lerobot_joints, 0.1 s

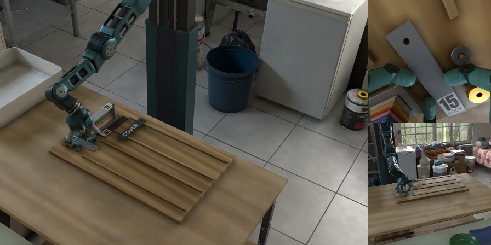R joints 6 55 26 34 -102 59, 598 5 20, 0 0 -100, 44 -90 0, 41, tips 0 -29 136, 26 15 137, -23 13 137. Torso joints 700. Base. Camera 1698 1014 1326, -69 -35 -64, -48 88 3
{"j1.pos": 6.0, "j2.pos": 55.0, "j3.pos": 25.7, "j4.pos": 33.7, "j5.pos": -102.3, "j6.pos": 58.9, "grip.pos": 27, "thumb_x.pos": 0.0, "thumb_y.pos": -29.0, "thumb_z.pos": 135.6, "index_x.pos": 25.8, "index_y.pos": 14.9, "index_z.pos": 136.8, "middle_x.pos": -23.2, "middle_y.pos": 13.4, "middle_z.pos": 136.8, "t1.pos": 699.7, "forward.pos": 0.0, "left.pos": 0.0, "turn_left.pos": 0.0}

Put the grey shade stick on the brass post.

{"j1.pos": 6.0, "j2.pos": 53.4, "j3.pos": 31.6, "j4.pos": 34.3, "j5.pos": -105.8, "j6.pos": 61.3, "grip.pos": 17, "thumb_x.pos": 0.0, "thumb_y.pos": -27.9, "thumb_z.pos": 135.3, "index_x.pos": 19.0, "index_y.pos": 11.0, "index_z.pos": 134.3, "middle_x.pos": -18.5, "middle_y.pos": 10.1, "middle_z.pos": 134.5, "t1.pos": 699.7, "forward.pos": 0.0, "left.pos": 0.0, "turn_left.pos": 0.0}
